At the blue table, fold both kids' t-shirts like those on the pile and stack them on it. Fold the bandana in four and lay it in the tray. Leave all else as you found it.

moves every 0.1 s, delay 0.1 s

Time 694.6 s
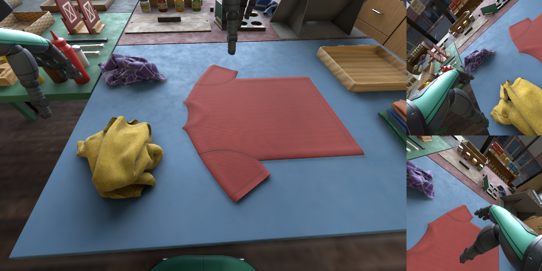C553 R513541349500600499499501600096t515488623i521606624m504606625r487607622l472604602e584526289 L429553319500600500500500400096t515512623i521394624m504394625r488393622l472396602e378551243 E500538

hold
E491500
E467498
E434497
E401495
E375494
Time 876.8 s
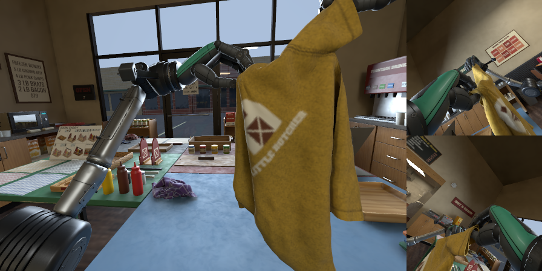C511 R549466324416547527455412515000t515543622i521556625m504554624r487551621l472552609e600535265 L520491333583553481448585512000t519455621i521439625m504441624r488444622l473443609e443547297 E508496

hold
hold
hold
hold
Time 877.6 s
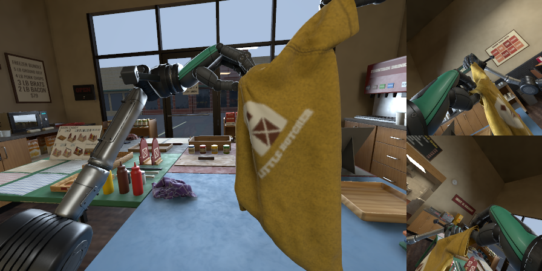C511 R549465324418550528453413516000t515543622i521556625m504554624r487551621l472552609e600533265 L521492333582553481448585512000t519455621i521439625m504441624r488444622l473443609e444547297 E508496

hold
hold
hold
hold
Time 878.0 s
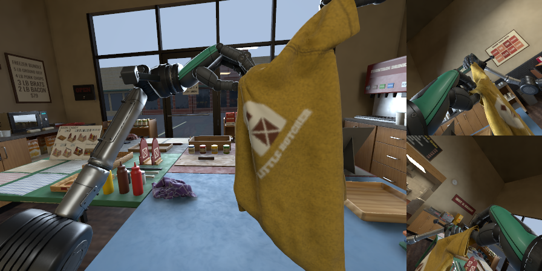C511 R549465324418550528453413516000t515543622i521556625m504554624r487551621l472552609e600533265 L521492333582553481448585512000t519455621i521439625m504441624r488444622l473443609e444547297 E508496

hold
hold
hold
hold
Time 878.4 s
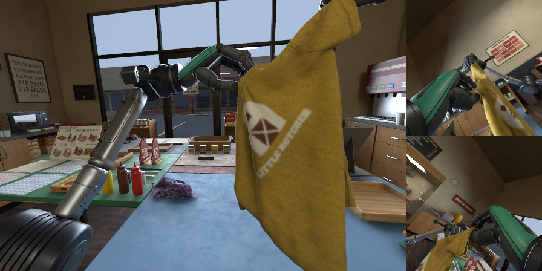C511 R549465324418550528453413516000t515543622i521556625m504554624r487551621l472552609e600533265 L521492333582553481448585512000t519455621i521439625m504441624r488444622l473443609e443547297 E508496

hold
hold
hold
hold
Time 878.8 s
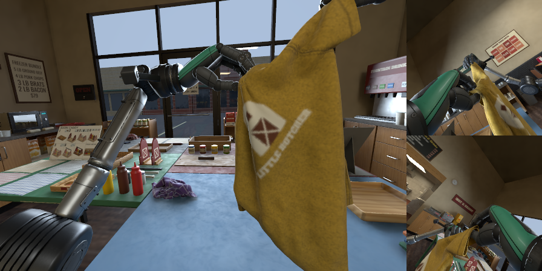C511 R549465324418550528453413516000t515543622i521556625m504554624r487551621l472552609e600533265 L521492333582553481448585512000t519455621i521439625m504441624r488444622l473443609e443547297 E508496

hold
hold
hold
hold
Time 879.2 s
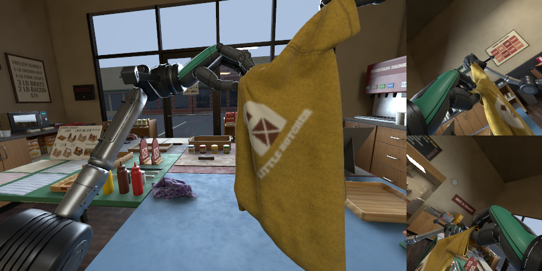C511 R549465324418550528453413516000t515543622i521556625m504554624r487551621l472552609e600533265 L521492333582553481448585512000t519455621i521439625m504441624r488444622l473443609e443547297 E508496

hold
hold
hold
hold
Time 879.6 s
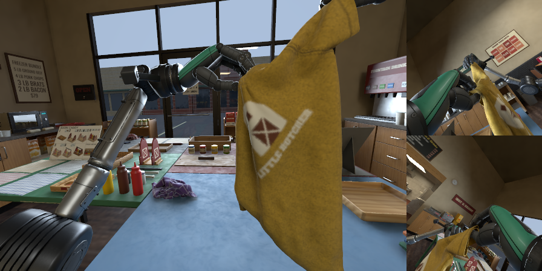C511 R549465324418550528453413516000t515543622i521556625m504554624r487551621l472552609e600533265 L521492333582553481448585512000t519455621i521439625m504441624r488444622l473443609e444547297 E508496

hold
hold
hold
hold
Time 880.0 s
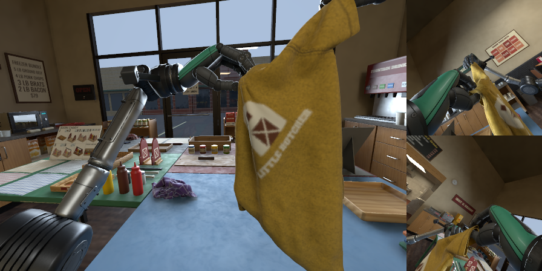C511 R549465324418550528453413516000t515543622i521556625m504554624r487551621l472552609e600533265 L521492333582553481448585512000t519455621i521439625m504441624r488444622l473443609e443547297 E508496

hold
hold
hold
hold
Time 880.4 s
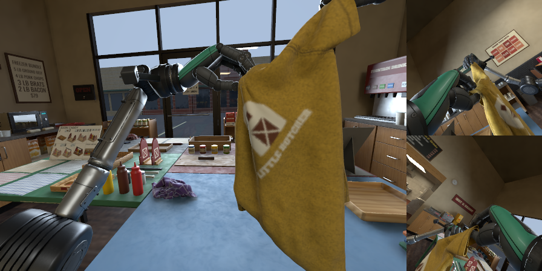C511 R549465324418550528453413516000t515543622i521556625m504554624r487551621l472552609e600533265 L521492333582553481448585512000t519455621i521439625m504441624r488444622l473443609e444547297 E508496

hold
hold
hold
hold
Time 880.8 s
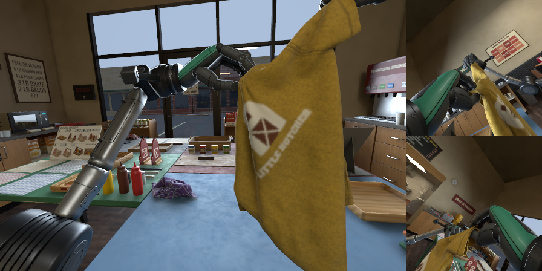C511 R549465324418550528453413516000t515543622i521556625m504554624r487551621l472552609e600533265 L521492333582553481448585512000t519455621i521439625m504441624r488444622l473443609e443547297 E508496

hold
hold
hold
Lt498493497i499509497m500502499r500498500l499498500
Lt497506501i500500499m500495500r500491501l499492500
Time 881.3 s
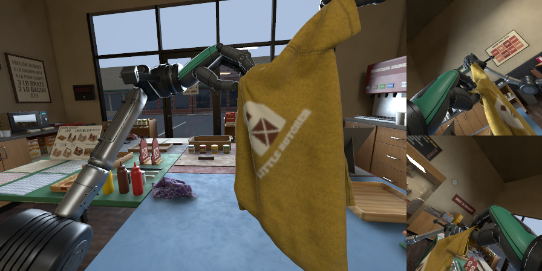C511 R549465324418550528453413516000t515543622i521556625m504554624r487551621l472552609e600533265 L521492333582553481448585512000t519455621i521439625m504441624r488444622l473443609e443547297 E508496

Lt497520503i500491500m500488501r500490500l499485500
Lt497524503i500487500m500486501r500486500l500488500
Lt499521502i500488501m500489501r500488499l501490500
Lt500510500m500495500l501493500
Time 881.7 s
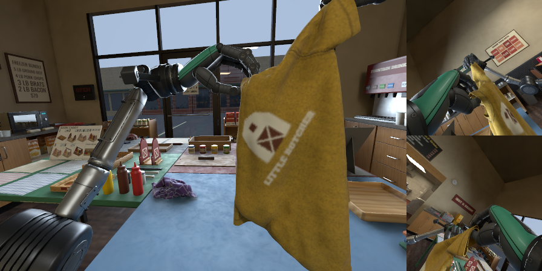C511 R549465324418550528453413516000t515543622i521556625m504554624r487551621l472552609e600533265 L521492333582553481448585512025t515471624i521432625m504431625r488434622l472430610e444547297 E508496

hold
hold
hold
hold
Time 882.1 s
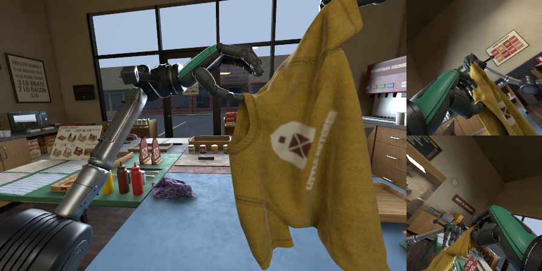C511 R549465324418550528453413516000t515543622i521556625m504554624r487551621l472552609e600533265 L521492333582553481448585512040t515481624i521426626m504426625r488425621l473423610e444547297 E508496

hold
L500500500
hold
hold
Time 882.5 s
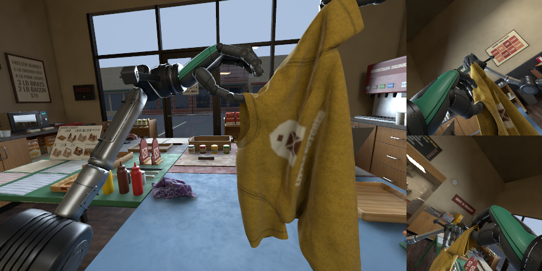C511 R549465324418550528453413516000t515543622i521556625m504554624r487551621l472552609e600533265 L521492333583553481448585512040t515481624i521426626m504426625r488425621l473423610e444547297 E508496

L500500499
L500501499
L499501500
hold
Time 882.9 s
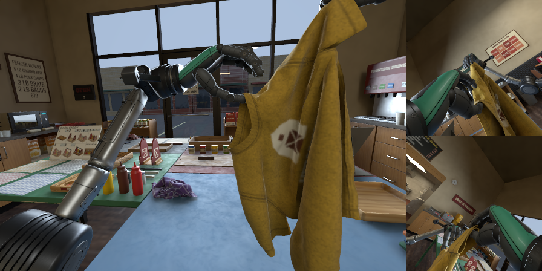C511 R549465324418550528453413516000t515543622i521556625m504554624r487551621l472552609e600533265 L521492333582553481448585512040t515481624i521426626m504426625r488425621l473423610e444548297 E508496

L498500500t500502500i500499500m500498500r500498500l500498500
L496501500
L492502501500499501500t500503500i500497500m500497500r500497500l500497500
L487502502e488501500
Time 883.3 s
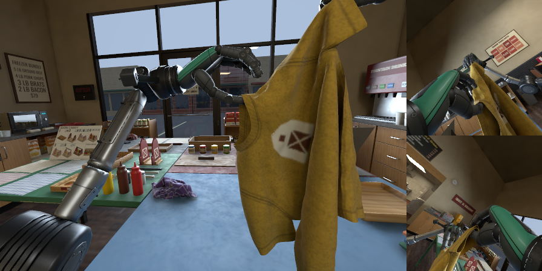C511 R549465324418550528453413516000t515543622i521556625m504554624r487551621l472552609e600533265 L520493334583553481448585512042t515482624i521425626m504424625r488424621l473422610e443548297 E508496

L483502502500499501500t500502500i500497500m500498500r500498500l500498500
L481503503501499502500
R500499499500501500500 L481503503501498502500t500502500i500498500m500498500r500498500l500498500
R500499499500502500500 L481504503
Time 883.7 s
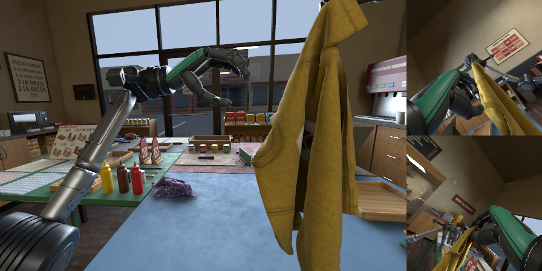C511 R549465324418550528453413516000t515543622i521556625m504554624r487551621l472552609e600532265 L513494334582555483446584511047t515484624i521422626m504422625r488422621l473420610e438548296 E508496

R500500500500504500500 L480506503500498501500t500502500r500498500
R500500500500506499500e508501493 L480508503500498501500i500499500
R500500500500506499500 L484507502
hold
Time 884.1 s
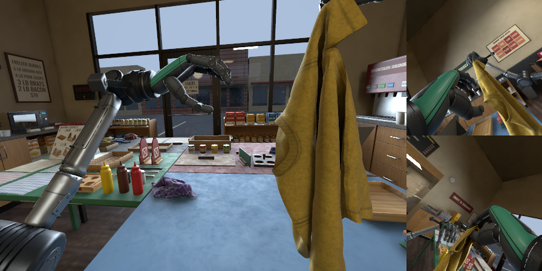C511 R549465324420550532453414519000t515543622i521556625m504554624r487551621l472552609e602533264 L505496336581556486445583510050t515486624i521421626m504420625r487420621l472418610e433551296 E508496

L498501500
hold
hold
hold
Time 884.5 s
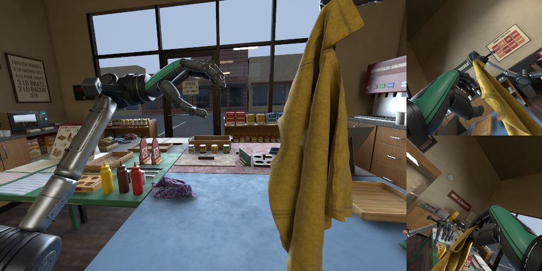C511 R550465324421551534454414520000t515543622i521556625m504554624r487551621l472552609e603533263 L503497337581556486445583510051t515486624i521420626m504420625r487419621l472418610e432552296 E508496

R500499499
hold
hold
hold
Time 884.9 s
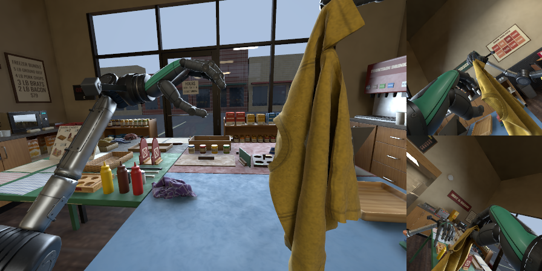C511 R550465324421551534454414520000t515543622i521556625m504554624r487551621l472552609e603533263 L503497337581556486445583510051t515486624i521420626m504420625r487419621l472418610e432552296 E508496

hold
hold
hold
hold
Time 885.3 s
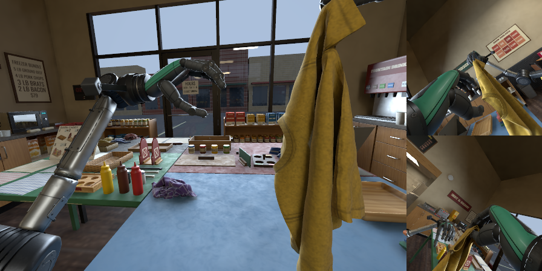C511 R550465324421551534454414520000t515543622i521556625m504554624r487551621l472552609e603533263 L503497337581556486445583510051t515486624i521420626m504420625r487419621l472418610e432552296 E508496

hold
hold
hold
hold
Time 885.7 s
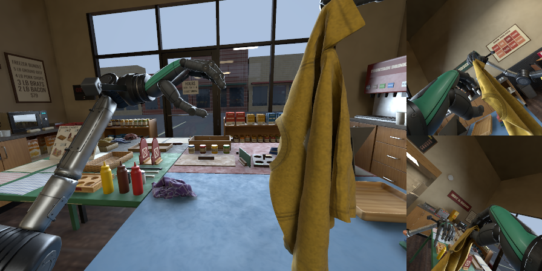C511 R550465324421551534454414520000t515543622i521556625m504554624r487551621l472552609e603533263 L503497337581556486445583510051t515486624i521420626m504420625r487419621l472418610e432552296 E508496

hold
hold
hold
hold
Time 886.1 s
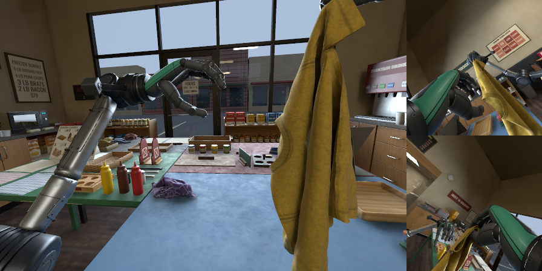C511 R550465324421551534454414520000t515543622i521556625m504554624r487551621l472552609e603533263 L503497337581556486445583510051t515486624i521420626m504420625r487419621l472418610e432552296 E508496

hold
hold
hold
hold
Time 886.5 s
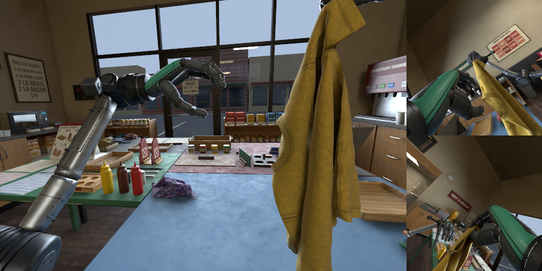C511 R550465324421551534454414520000t515543622i521556625m504554624r487551621l472552609e603533263 L503497337581556486445583510051t515486624i521420626m504420625r487419621l472418610e432552296 E508496

hold
hold
hold
hold
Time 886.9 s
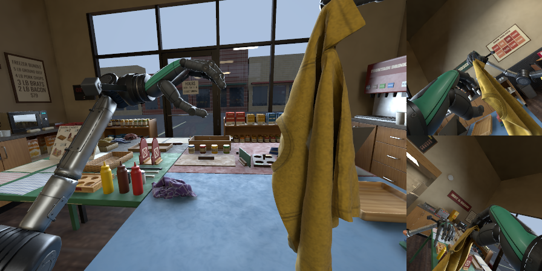C511 R550465324421551534454414520000t515543622i521556625m504554624r487551621l472552609e603533263 L503497337581556486445583510051t515486624i521420626m504420625r487419621l472418610e432552296 E508496

hold
hold
hold
hold
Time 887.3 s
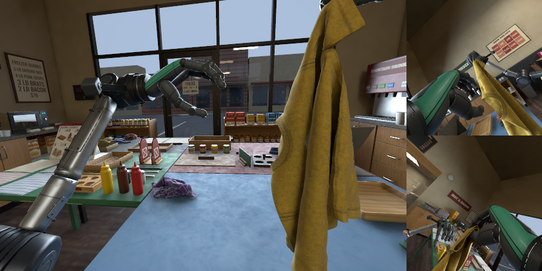C511 R550465324421551534454414520000t515543622i521556625m504554624r487551621l472552609e603533263 L503497337581556486445583510051t515486624i521420626m504420625r487419621l472418610e432552296 E508496

hold
hold
hold
hold
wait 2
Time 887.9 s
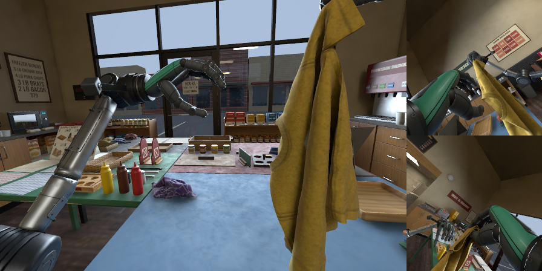C511 R550465324421551534454414520000t515543622i521556625m504554624r487551621l472552609e603533263 L503497337581556486445583510051t515486624i521420626m504420625r487419621l472418610e432552296 E508496

hold
hold
hold
hold
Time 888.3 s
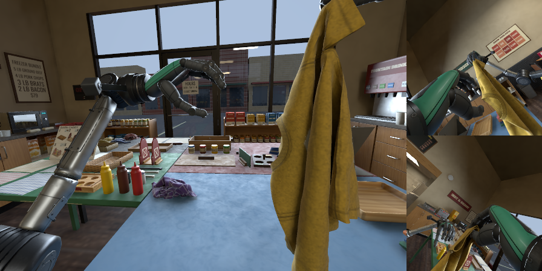C511 R550465324421551534454414520000t515543622i521556625m504554624r487551621l472552609e603533263 L503497337581556486445583510051t515486624i521420626m504420625r487419621l472418610e432552296 E508496

hold
hold
hold
hold
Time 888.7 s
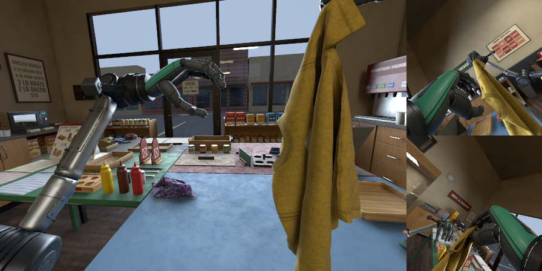C511 R550465324421551534454414520000t515543622i521556625m504554624r487551621l472552609e603533263 L503497337581556486445583510051t515486624i521420626m504420625r487419621l472418610e432552296 E508496

hold
hold
hold
hold
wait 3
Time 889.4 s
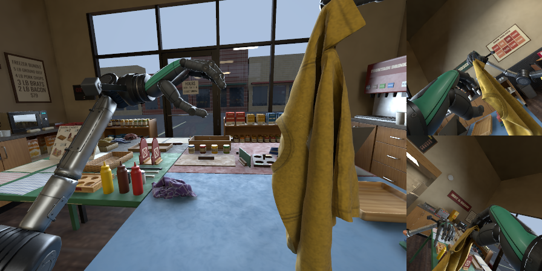C511 R550465324421551534454414520000t515543622i521556625m504554624r487551621l472552609e603533263 L503497337581556486445583510051t515486624i521420626m504420625r487419621l472418610e432552296 E508496

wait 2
R499499500500503500500 L495503500500499500500m500499500l500499500
R499499500500506500500 L489508501500498500500t500501500i500499500r500499500
R498499500500509500500 L483513503500497501500
R498499501500511499500 L480516503500497501500m500499500l500499500
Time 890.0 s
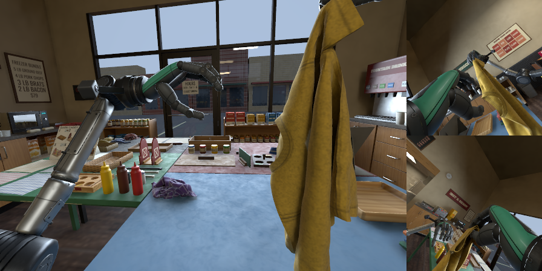C511 R549465324422551538454414522000t515543622i521556625m504554624r487551621l472552609e604534262 L501499337582556487444583509051t515486624i521420626m504420625r487419621l472417610e430554295 E508496

R498499501500512499500 L477518503500497500500t500501500
R497499501499514499500 L476521503500497500500t500501500i500499500m500499500r500499500
R496499501499516499500 L477522504500496501500
R496499502499517499500 L478522504500496501500
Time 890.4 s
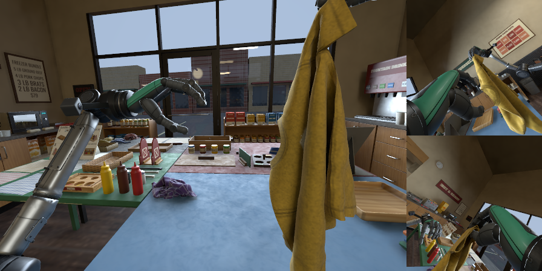C511 R549465326431552550458415531000t515543622i521556625m504554624r487551621l472552609e608534258 L492507339582557491444582506053t515487624i521419626m504419625r487419621l472416610e423560292 E508496

R497499502499518499500e511492483 L481522502500496500500e483515490
R497499502499519500500 L485522501500497500500e484515489
R496499501500519500500 L488522501500497501500
R495499502499519499500 L490522502500497501500
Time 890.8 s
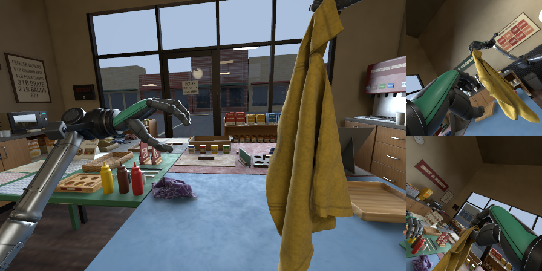C511 R548465328447554565467416542000t515543622i521556625m504554624r487551621l472552609e612531252 L483517340582557496443582503054t515488624i521419626m504419625r487418621l472416610e416568288 E508496

R495499503499519499500 L491524501500497500500
R495499503499519499500 L492525501500497500500
R496499503499518500500 L492526501500497500500
R496499503499517500500 L493526500500497500500
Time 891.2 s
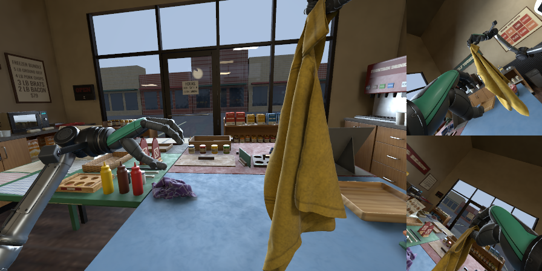C511 R547465329468555577478417551000t515543622i521556625m504554624r487551621l472552609e612526250 L480527341582557500443582500054t515488624i521419626m504419625r487418621l472416610e413575283 E508496

R496500503499516500500 L494525500500497500500
R496499503499515500500 L494523500500497500500
R497498502499513499500 L495522500500498500500
R497499501499511499500 L496519500500498500500
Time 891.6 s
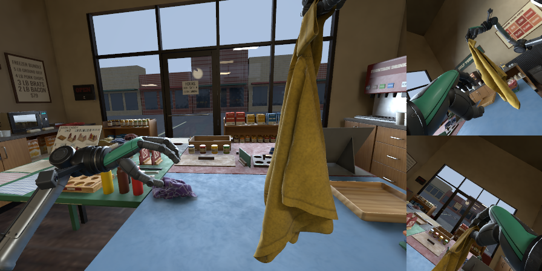C511 R546465331486557581491418556000t515543622i521556625m504554624r487551621l472552609e608520252 L477538342582557504443582497054t515488624i521419626m504419625r487418621l472416610e410582278 E508496

R498499501500509500500 L498514500
R499499501500506500500e496493500 L499510500500499501500
R500500500500503500500 L499506500
hold
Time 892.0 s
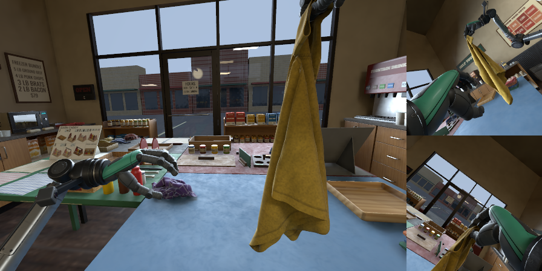C511 R545465332497557582498418557000t515543622i521555625m504554624r487551621l472552609e605517253 L476545342582557506443582496054t515488624i521419626m504419625r487418621l472416610e409586275 E508496

hold
R500499500
hold
hold
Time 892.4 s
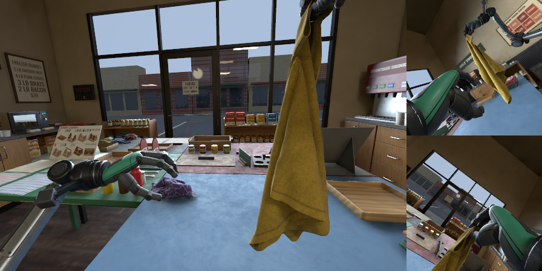C511 R546465332498557582499418557000t515543622i521555625m504554624r487551621l472552609e605516253 L475545342582558506443582496054t515488624i521419626m504419625r487418621l472416610e409586274 E508496

hold
hold
hold
hold
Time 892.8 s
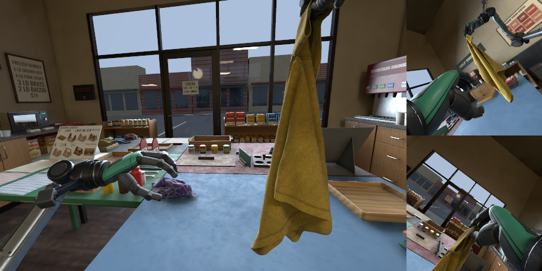C511 R545465332498557582499418557000t515543622i521555625m504554624r487551621l472552609e605516253 L475545342581558506442582496054t515488624i521419626m504419625r487418621l472416610e409586274 E508496

hold
hold
hold
hold
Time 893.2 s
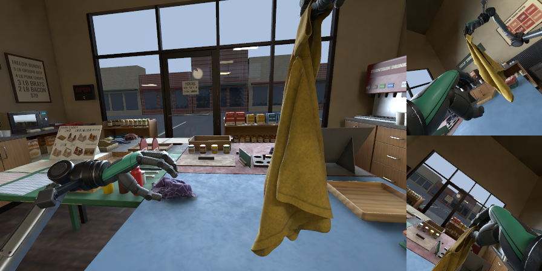C511 R545465332498557582499418557000t515543622i521555625m504554624r487551621l472552609e605516253 L475545342581558506442582496054t515488624i521419626m504419625r487418621l472416610e409586274 E508496

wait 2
L502500499498500499500e497501498
L504500498495499497500
L506501497493499496500
L507501496493500496500
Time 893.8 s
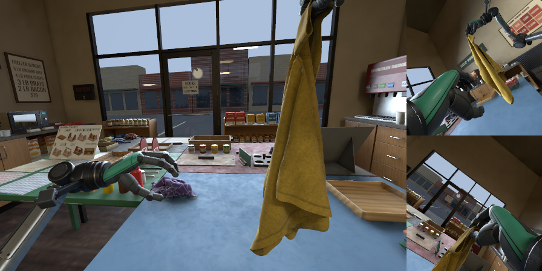C511 R545465332498557582499418557000t515543622i521555625m504554624r487551621l472552609e605516253 L476545341583556504445583491054t515488624i521419626m504419625r487418621l472416610e408586274 E508496

L508502496492500496500
L509502496490500495500
L510502495489500494500
L511503494488500494500
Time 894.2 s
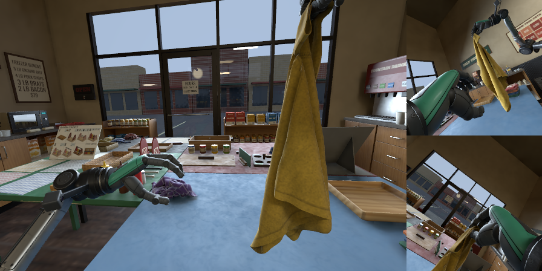C511 R545465332498557582499418557000t515543622i521555625m504554624r487551621l472552609e605516253 L480546339587550497451585481054t515488624i521419626m504419625r487418621l472416610e409589272 E508496

L512503494487499493500
L513503494487499493500
L513504493486500492500
L514504493485500492500r500501500
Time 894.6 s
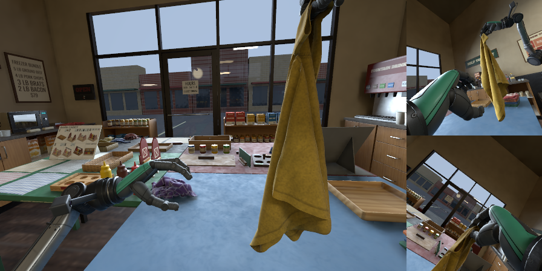C511 R545465332498557582499418557000t515543622i521555625m504554624r487551621l472552609e605516253 L486547337591539489459584464054t515488624i521419626m504419625r487418621l472416610e411594268 E508496

L515504493484499492500i500501500
L515504492484499492500
L515504492484500491500e501510487
L516504492483500491500m500501500
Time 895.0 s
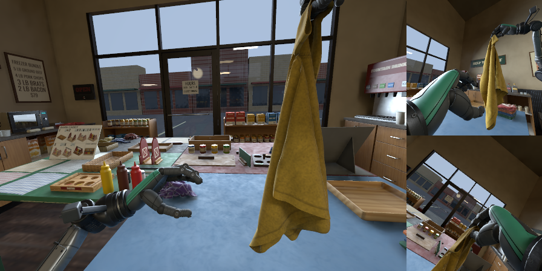C511 R545465332498557582499418557000t515543622i521555625m504554624r487551621l472552609e605516253 L492549333595524482470578445054t515488624i521419626m504419625r487419621l472416610e412599264 E508496

L517505492483499491500
L517505491483499491500
L517505491482499491500
L517505491482499491500t500499500l500501500
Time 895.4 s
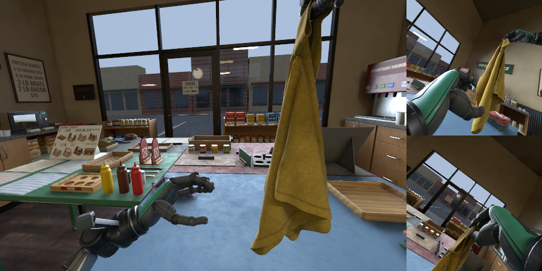C511 R546465332498557582499418557000t515543622i521555625m504554624r487551621l472552609e605516253 L499550330598506479480565426053t515488624i521419626m504419625r487419621l472416610e413603258 E508496

L517505490482500491500
L517505490482500491500
L517505491483499491500
L517505491483499491500t500498500i500501500r500501500
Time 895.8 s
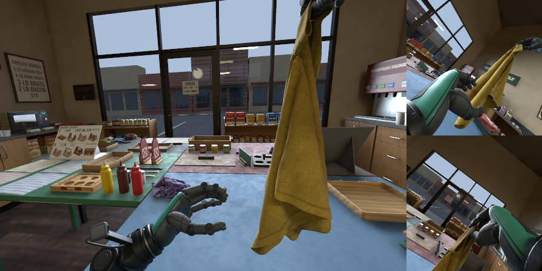C511 R546465332498557582499418557000t515543622i521555625m504554624r487551621l472552609e605516253 L507552326597487480488545411052t515487624i521419626m504419625r487419621l472417610e413606253 E508496

L517504491483500491500t500499500
L516504491483500491500
L516504491484499491500
L516504490484499492500m500501500
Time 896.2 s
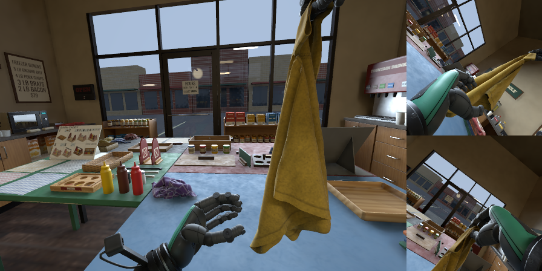C511 R545465332498557582499418557000t515543622i521555625m504554624r487551621l472552609e605516253 L514553323594470486493523403051t515486624i521420626m504419625r487420621l472417610e412606251 E508496

L516503490484500492500
L514503492485500493500e494490512
L513504493486500493500e501496508
L513504492487500493500
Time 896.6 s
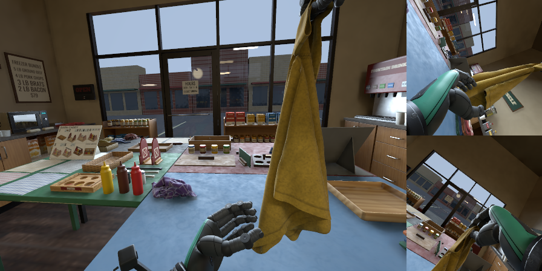C511 R545465332498557582499418557000t515543622i521555625m504554624r487551621l472552609e605516253 L520554320590457496496501400051t515486624i521420626m504420625r487420621l472417610e408602255 E508496

L513503492488500494500
L512502493489500495500
L511502494490499495500
L509502494490499495500
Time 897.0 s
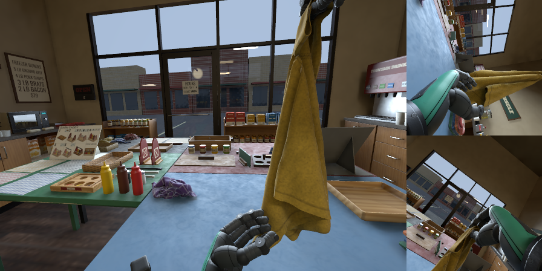C511 R545465332498557582499418557000t515543622i521555625m504554624r487551621l472552609e605516253 L525556317586449504495484401051t515486624i521420626m504420625r487420621l472417610e410602258 E508496

L508502495491500496500
L507501496493500497500
L506500496495500497500
L504500497496500498500
